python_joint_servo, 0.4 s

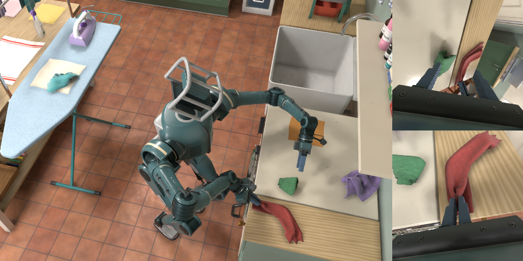R joints 115 29 -122 126 -135 54 94, 463 -34 880, 64 30 -71, 42 -91 -1, 6. L joints 71 54 -52 95 101 -72 62, 539 191 966, 30 -64 -71, 31 -64 71, 70. Torso joints 282. Base. Camera 739 -856 2458, -37 49 -79, 79 61 0
right.servo_j([2.003, 0.500, -2.121, 2.202, -2.352, 0.934, 1.648])
right.gripper.move(0.006)
left.servo_j([1.231, 0.943, -0.914, 1.665, 1.767, -1.262, 1.083])
left.gripper.move(0.070)
torso.move(0.282)
base.move(0.000, 0.000, 0.000)

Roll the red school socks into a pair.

right.servo_j([2.003, 0.501, -2.120, 2.202, -2.350, 0.934, 1.647])
right.gripper.move(0.049)
left.gripper.move(0.076)
